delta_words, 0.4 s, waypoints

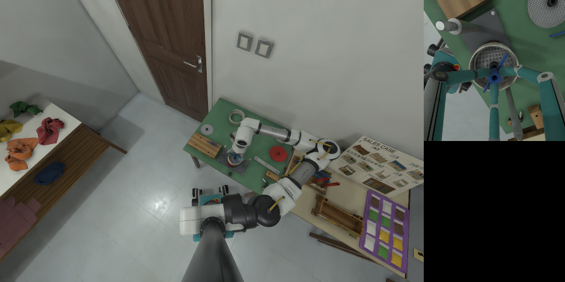R 159 916 287, 2 100 -1, 100 -2 5, 17, tips 0 -14 199, 13 8 199, -14 8 199. Base. Camera 1079, 0 92 39, 100 0 0

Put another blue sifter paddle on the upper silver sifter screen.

R down 34 tipright 1 close 15t500509497i486493494m513494495 B500500500
